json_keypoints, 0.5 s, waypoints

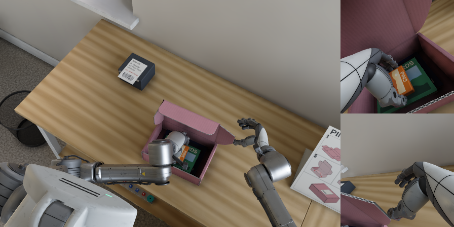R 671 -180 135, 7 81 -58, 100 -9 0, 65, tips 12 10 134, 25 91 135, 7 92 136, -12 92 132. L 535 -15 44, 1 -7 -100, -100 -3 -1, 69, tips 12 -9 134, 25 -93 136, 7 -94 134, -12 -94 131. Base. Camera 1 -203 1323, 46 20 -87, 45 -89 3
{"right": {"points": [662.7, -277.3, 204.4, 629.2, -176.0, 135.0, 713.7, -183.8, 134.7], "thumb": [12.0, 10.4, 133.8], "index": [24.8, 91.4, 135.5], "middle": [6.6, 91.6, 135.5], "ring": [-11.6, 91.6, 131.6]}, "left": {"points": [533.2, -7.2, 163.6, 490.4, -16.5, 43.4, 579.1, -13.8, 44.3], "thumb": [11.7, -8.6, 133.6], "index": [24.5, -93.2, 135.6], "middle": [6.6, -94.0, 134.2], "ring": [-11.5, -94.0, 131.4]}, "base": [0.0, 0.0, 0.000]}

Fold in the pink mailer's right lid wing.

{"right": {"points": [615.6, -257.1, 199.0, 574.8, -153.0, 138.1, 659.9, -154.4, 138.0], "thumb": [11.9, 9.7, 133.7], "index": [24.9, 91.5, 134.8], "middle": [6.7, 91.8, 135.5], "ring": [-11.7, 91.4, 131.6]}, "left": {"points": [533.7, -7.2, 144.9, 496.5, -16.0, 25.3, 570.6, -13.7, 25.0], "thumb": [12.6, -28.3, 132.5], "index": [24.5, -83.5, 135.5], "middle": [6.5, -86.1, 134.6], "ring": [-11.5, -90.9, 131.4]}, "base": [0.1, 0.0, 0.001]}
